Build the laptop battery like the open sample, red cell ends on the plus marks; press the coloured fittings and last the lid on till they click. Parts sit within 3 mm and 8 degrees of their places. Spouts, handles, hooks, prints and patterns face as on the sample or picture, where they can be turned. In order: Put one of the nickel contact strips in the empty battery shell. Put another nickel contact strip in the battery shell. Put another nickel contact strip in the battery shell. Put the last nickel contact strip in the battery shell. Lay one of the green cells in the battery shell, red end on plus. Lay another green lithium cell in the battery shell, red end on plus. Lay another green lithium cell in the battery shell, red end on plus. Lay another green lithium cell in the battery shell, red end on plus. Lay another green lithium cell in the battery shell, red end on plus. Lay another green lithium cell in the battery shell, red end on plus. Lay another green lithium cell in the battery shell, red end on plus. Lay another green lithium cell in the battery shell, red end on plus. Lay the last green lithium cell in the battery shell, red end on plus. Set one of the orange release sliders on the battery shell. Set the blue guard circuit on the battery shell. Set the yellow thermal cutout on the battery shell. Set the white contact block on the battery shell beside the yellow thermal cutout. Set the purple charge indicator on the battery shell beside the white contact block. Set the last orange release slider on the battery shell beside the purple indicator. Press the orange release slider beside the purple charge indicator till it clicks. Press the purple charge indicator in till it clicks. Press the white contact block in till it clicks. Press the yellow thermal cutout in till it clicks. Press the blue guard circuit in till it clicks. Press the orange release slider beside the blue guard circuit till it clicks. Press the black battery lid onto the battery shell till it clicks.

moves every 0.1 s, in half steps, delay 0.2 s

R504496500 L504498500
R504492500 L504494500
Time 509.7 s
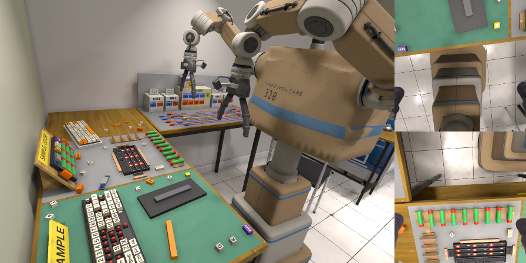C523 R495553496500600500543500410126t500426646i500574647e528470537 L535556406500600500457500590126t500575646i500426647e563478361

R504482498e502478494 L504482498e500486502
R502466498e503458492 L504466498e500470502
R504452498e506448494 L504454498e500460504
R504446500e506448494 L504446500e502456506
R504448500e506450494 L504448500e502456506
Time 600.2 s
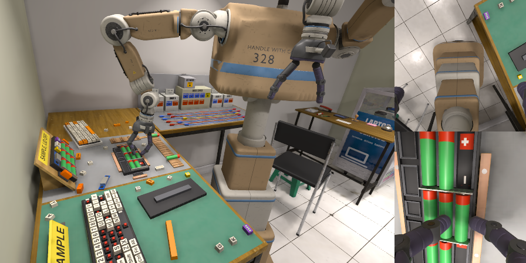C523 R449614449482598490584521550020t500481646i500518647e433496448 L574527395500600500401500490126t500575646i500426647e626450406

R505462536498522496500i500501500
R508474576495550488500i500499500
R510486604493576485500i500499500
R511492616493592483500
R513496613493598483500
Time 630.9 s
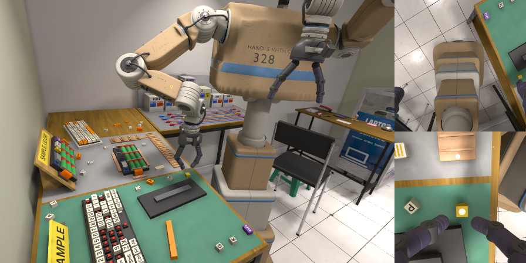C523 R503609423500600500590500544024t500479646i500520647e452526425 L574527395500600500401500490126t500575646i500426647e626449406

R500530502
R500518502
R502504502498500500500
hold
hold
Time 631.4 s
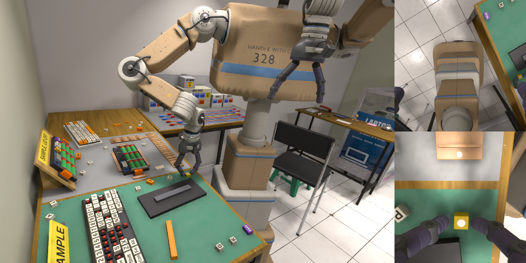C523 R504617424500600501587500548024t500479646i500520647e453529428 L574527395500600500401500490126t500575646i500426647e626449406

Rt500505500i500495500
hold
Rt500505500i500495500
Rt500505500i500494500
Rt500501500i500498500
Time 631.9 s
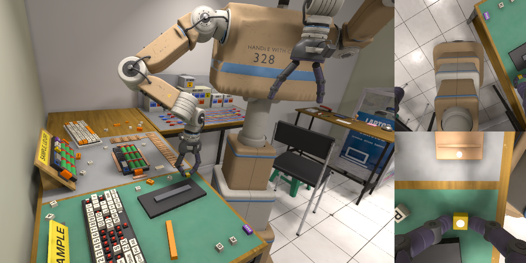C523 R504617424500600500587500548016t500483646i500516647e452529429 L574527395500600500401500490126t500575646i500426647e626449406

Rt500504498i500494497
Rt500507497i500489495
Rt500509496i500487494
hold
R502494502
R502488502
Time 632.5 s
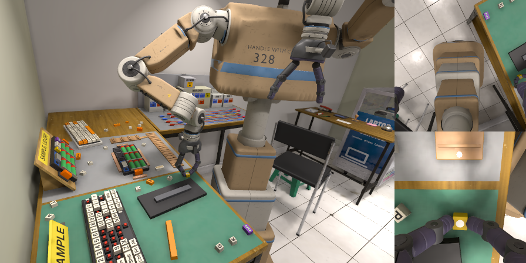C523 R504617424500600500587500548012t500485646i500514646e452529429 L574527395500600500401500490126t500575646i500426647e626449406

R502472502
R494456504e493480483
R463456509502500498500e460450505
R427466520e427418538
R404478527504498496500
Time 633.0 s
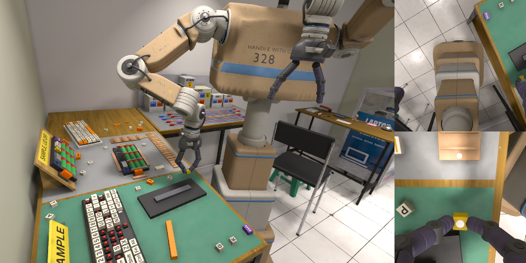C523 R503612424500600500587500548012t500485646i500514646e452527427 L574527395500600500401500490126t500575646i500426647e626449406

R398490526504498494500
R395496522503498492500
R393496522504498494500
R393496522502498494500
R394496524502498494500
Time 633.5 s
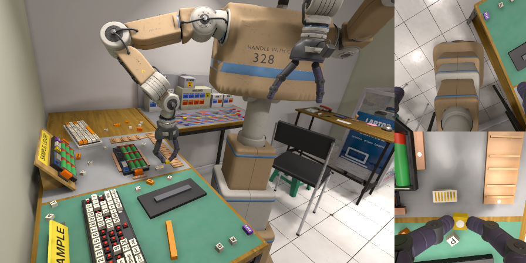C523 R479608430504600503587495549012t500485646i500514646e435502440 L574527395500600500401500490126t500575646i500426647e626449406

R394496526502498494500
R396496526504500494500
R394498526504500494500
R398500526504500494500
R423508520
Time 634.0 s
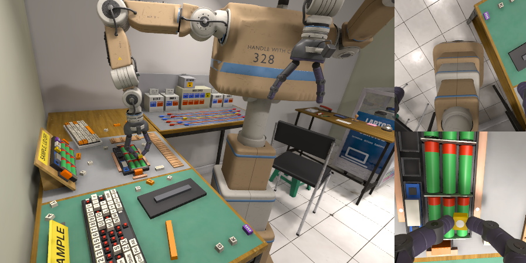C523 R451608436510599506586488550012t500485646i500514646e432485445 L574527395500600500401500490126t500575646i500426647e627450406

R449516514
R477512508
R496502504500498500500
hold
hold
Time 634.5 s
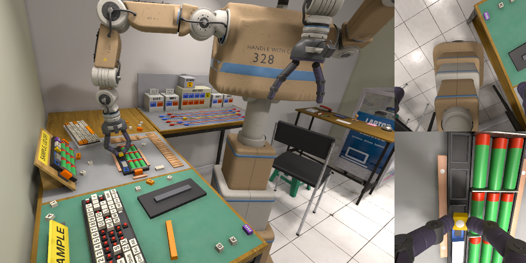C523 R432611440513599508585485550012t500485646i500514646e432486445 L574527395500600500401500490126t500575646i500426647e627450406

hold
hold
R502504502502502502500
R502508502504502504500
R500512502
R500512502
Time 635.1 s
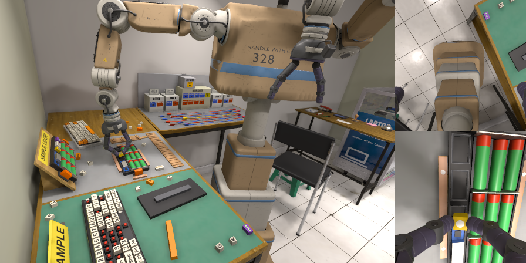C523 R432611440513599509585484550012t500485646i500514646e432486445 L574527395500600500401500490126t500575646i500426647e627450406

R502510504
R502506502
hold
R502498502
hold
